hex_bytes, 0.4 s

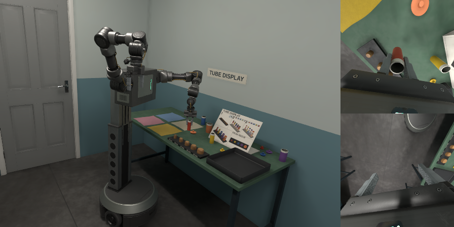R -180 264 1318, 0 100 0, 46 0 89, 110. L 220 689 1958, 1 100 0, 99 -1 -11, 31. Base. Camera 1636, 2 30 95, 100 -7 0

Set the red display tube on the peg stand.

80080080080080080000065150B80A81480D86AC37800800800
